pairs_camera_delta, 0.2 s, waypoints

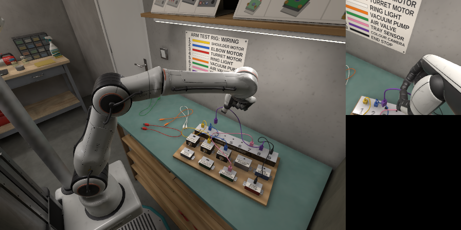R 264 -26 842, -18 61 77, 69 -48 54, 0, tips 24 58 154, 27 72 156, 9 64 89, -14 60 80, -31 59 72. Base. Camera 731, -7 -80 -60

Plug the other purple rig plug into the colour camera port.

position x=+0 y=-7 z=-12 rotation rx=+0.0 ry=-0.1 rz=+0.4 thumb thumb_x=+4 thumb_y=+21 thumb_z=-12 index index_x=+5 index_y=-20 index_z=-13 middle middle_x=+0 middle_y=+0 middle_z=+0 ring ring_x=+0 ring_y=+1 ring_z=-1 little little_x=+1 little_y=+0 little_z=+0 | base forward=+0 left=+0 turn_left=+0.0
